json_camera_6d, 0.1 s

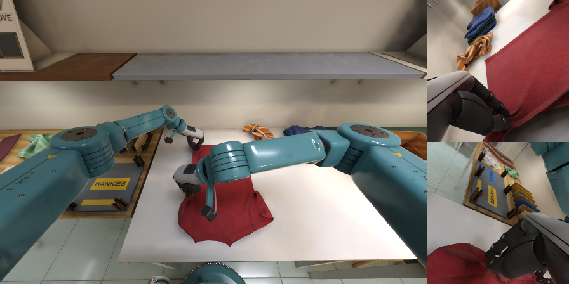R -69 150 435, 0 70 71, -88 -33 33, 0, tips 15 41 124, 23 52 126, 5 40 122. L -82 28 696, 0 70 72, -97 18 -18, 0, tips 15 -39 125, 21 -52 126, 2 -49 125. Base. Head 0 46. Camera 1338, 0 -70 -72
{"right": {"position": [-0.069, 0.150, 0.435], "rotation": [-0.467, 0.632, -0.618, -0.884, -0.333, 0.328], "gripper": 0.000, "thumb": [0.015, 0.041, 0.124], "index": [0.023, 0.052, 0.126], "middle": [0.005, 0.040, 0.122]}, "left": {"position": [-0.082, 0.028, 0.696], "rotation": [0.259, 0.691, -0.675, -0.966, 0.184, -0.182], "gripper": 0.000, "thumb": [0.015, -0.039, 0.125], "index": [0.021, -0.052, 0.126], "middle": [0.002, -0.049, 0.125]}, "base": [0.000, 0.000, 0.000], "head": [-0.001, 0.799]}

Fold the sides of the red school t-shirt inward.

{"right": {"position": [-0.067, 0.151, 0.435], "rotation": [-0.467, 0.632, -0.618, -0.884, -0.333, 0.328], "gripper": 0.000, "thumb": [0.019, 0.071, 0.109], "index": [0.018, 0.029, 0.115], "middle": [0.005, 0.036, 0.120]}, "left": {"position": [-0.081, 0.028, 0.697], "rotation": [0.259, 0.691, -0.675, -0.966, 0.184, -0.182], "gripper": 0.000, "thumb": [0.019, -0.073, 0.109], "index": [0.018, -0.029, 0.115], "middle": [0.005, -0.039, 0.120]}, "base": [0.000, 0.000, 0.000], "head": [-0.001, 0.796]}
